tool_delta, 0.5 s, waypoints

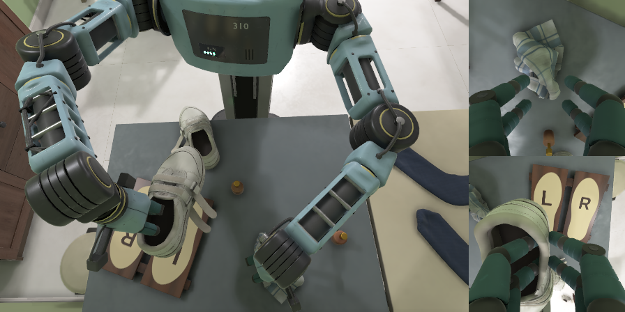R -206 510 88, 0 100 0, -98 0 18, 2, tips 18 -10 130, 19 8 130, -19 8 130, -19 -6 130. L 47 676 16, 0 100 -1, -94 0 -34, 41, tips 18 29 131, 19 -29 131, -19 -29 131, -19 29 131. Base. Camera 795, -6 92 39, 100 6 0

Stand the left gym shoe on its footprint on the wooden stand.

R500501499500500500498t500521489i500464474m500465474r500537468 L473509419470464472501t500501500i500500500m500500500r500500500 B500500500
